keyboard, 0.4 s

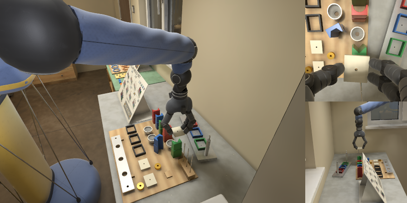R 93 526 572, 0 100 0, 96 0 28, 44, tips 0 -34 177, 15 33 178, -15 33 178. Base. Camera 1471, -2 54 84, 100 4 0

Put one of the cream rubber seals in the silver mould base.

> d45 f35 w92 e3 x15
